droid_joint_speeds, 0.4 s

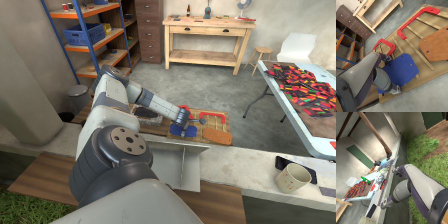R joints -8 33 24 139 -141 57 -92, 496 -313 342, 69 66 -30, 69 -72 -1, 96, tips 15 -12 123, 21 106 124, 4 106 125, -13 107 122, -28 104 102. L joints 51 81 -90 99 29 -52 104, 442 556 22, 0 0 -100, -62 -79 0, 88, tips 15 4 125, 23 -99 125, 6 -99 125, -9 -40 63, -20 -39 57. Torso joints 697. Base. Head 62 41. Camera 89 74 678, 35 67 -66, 89 -46 0

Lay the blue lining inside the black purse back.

[0.00, 0.00, 0.00, 0.00, 0.00, 0.00, 0.00, 0.00, 0.000, 0.000, 0.000, 0.000, 0.000, 0.000, 0.000, 0.000, 0.000, 0.000, 0.000, 0.000, 0.000, 0.000, 0.000, 0.02, 0.04, 0.02, 0.05, 0.04, -0.03, -0.04, 0.24, 0.000, 0.000, 0.000, 0.000, 0.000, 0.000, 0.000, 0.000, 0.000, -0.002, 0.000, -0.006, -0.001, 0.000, -0.003, 0.000, 0.000, 0.000, 0.000, 0.00, 0.00]
